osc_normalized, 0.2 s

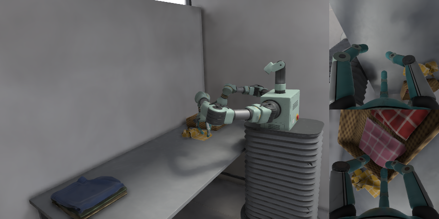R 606 -255 930, 46 1 -89, -89 0 -46, 30, tips 0 -45 146, 10 6 147, -10 6 146. L 404 323 950, 4 -10 -99, 91 42 -1, 63, tips 0 13 147, 43 -25 147, -50 -29 147. Base. Camera -371 1634 1492, 63 -74 -24, -77 -63 -8

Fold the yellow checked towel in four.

[0.000, 0.000, 0.000, 0.000, 0.000, 0.000, 0.58, 0.000, 0.000, 0.000, 0.000, 0.000, 0.000, 0.000, 0.000, 0.000, 0.048, -0.044, 0.007, -0.005, -0.015, 0.030, 0.16, 0.000, 0.050, 0.000, -0.044, 0.025, 0.006, 0.044, 0.025, 0.000, 0.000, 0.000, 0.000]
